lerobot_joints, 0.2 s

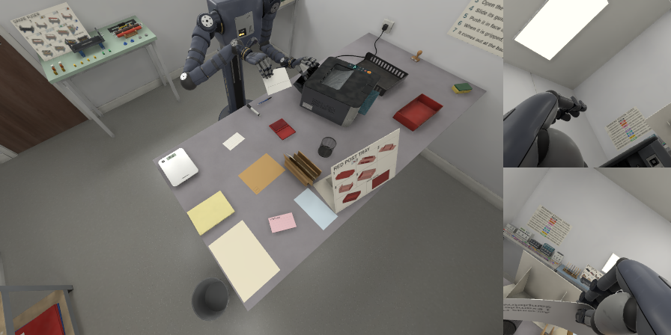R joints 54 50 -49 138 11 -71 65, 539 -133 386, 68 18 -71, 71 11 70, 0, tips 14 40 126, 22 51 126, 4 50 126, -12 47 122, -27 48 110. L joints -20 4 -6 120 47 17 -50, 498 211 213, 96 10 -27, -27 -2 -96, 96, tips 15 12 123, 21 -106 124, 4 -106 126, -12 -107 122, -28 -104 102. Torso joints 711. Base. Camera 1263 -717 1084, -42 25 -87, 57 82 -4
{"right_j1.pos": 53.7, "right_j2.pos": 50.3, "right_j3.pos": -49.4, "right_j4.pos": 137.7, "right_j5.pos": 11.0, "right_j6.pos": -71.4, "right_j7.pos": 64.7, "right_grip.pos": 0, "right_thumb_x.pos": 13.9, "right_thumb_y.pos": 39.7, "right_thumb_z.pos": 125.5, "right_index_x.pos": 21.7, "right_index_y.pos": 51.0, "right_index_z.pos": 125.8, "right_middle_x.pos": 3.9, "right_middle_y.pos": 50.4, "right_middle_z.pos": 125.7, "right_ring_x.pos": -12.4, "right_ring_y.pos": 46.7, "right_ring_z.pos": 121.8, "right_little_x.pos": -27.2, "right_little_y.pos": 48.5, "right_little_z.pos": 109.5, "left_j1.pos": -20.1, "left_j2.pos": 4.2, "left_j3.pos": -6.4, "left_j4.pos": 119.8, "left_j5.pos": 47.4, "left_j6.pos": 17.3, "left_j7.pos": -49.5, "left_grip.pos": 100, "left_thumb_x.pos": 15.2, "left_thumb_y.pos": 12.1, "left_thumb_z.pos": 123.1, "left_index_x.pos": 21.0, "left_index_y.pos": -105.7, "left_index_z.pos": 124.2, "left_middle_x.pos": 4.0, "left_middle_y.pos": -106.2, "left_middle_z.pos": 125.5, "left_ring_x.pos": -12.2, "left_ring_y.pos": -106.9, "left_ring_z.pos": 121.8, "left_little_x.pos": -28.3, "left_little_y.pos": -104.0, "left_little_z.pos": 102.4, "t1.pos": 710.8, "forward.pos": 0.0, "left.pos": 0.0, "turn_left.pos": 0.0}

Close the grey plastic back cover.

{"right_j1.pos": 53.7, "right_j2.pos": 50.2, "right_j3.pos": -49.4, "right_j4.pos": 137.8, "right_j5.pos": 11.0, "right_j6.pos": -71.5, "right_j7.pos": 64.7, "right_grip.pos": 0, "right_thumb_x.pos": 15.3, "right_thumb_y.pos": 46.1, "right_thumb_z.pos": 124.1, "right_index_x.pos": 21.1, "right_index_y.pos": 47.0, "right_index_z.pos": 125.1, "right_middle_x.pos": 4.1, "right_middle_y.pos": 48.9, "right_middle_z.pos": 125.1, "right_ring_x.pos": -12.4, "right_ring_y.pos": 46.6, "right_ring_z.pos": 121.8, "right_little_x.pos": -27.1, "right_little_y.pos": 48.5, "right_little_z.pos": 109.5, "left_j1.pos": -23.4, "left_j2.pos": 5.1, "left_j3.pos": -2.9, "left_j4.pos": 123.0, "left_j5.pos": 48.8, "left_j6.pos": 15.7, "left_j7.pos": -48.4, "left_grip.pos": 100, "left_thumb_x.pos": 15.3, "left_thumb_y.pos": 12.1, "left_thumb_z.pos": 123.2, "left_index_x.pos": 21.4, "left_index_y.pos": -106.3, "left_index_z.pos": 123.6, "left_middle_x.pos": 3.9, "left_middle_y.pos": -105.9, "left_middle_z.pos": 125.5, "left_ring_x.pos": -12.2, "left_ring_y.pos": -106.9, "left_ring_z.pos": 121.9, "left_little_x.pos": -28.3, "left_little_y.pos": -104.1, "left_little_z.pos": 102.3, "t1.pos": 710.9, "forward.pos": -0.1, "left.pos": 0.0, "turn_left.pos": 0.0}
